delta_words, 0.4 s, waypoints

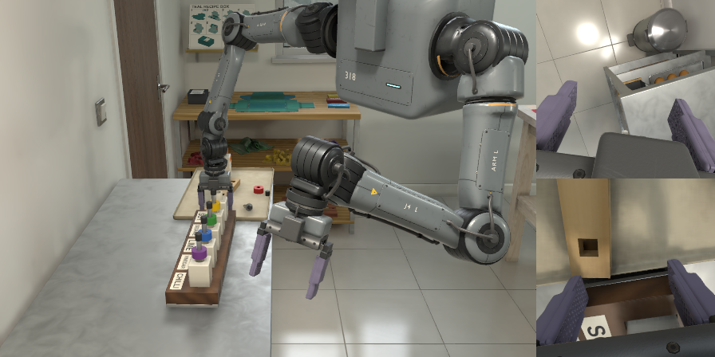R -175 746 1649, -1 100 -4, 100 0 -4, 80. L 22 499 814, -27 94 -19, -89 -17 42, 94. Camera 1640, 0 36 93, 100 1 0

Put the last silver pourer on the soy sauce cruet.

R right 6 down 2 near 56 tipnear 2 cw 2 open 1 L right 1 up 1 near 5 tipaway 0
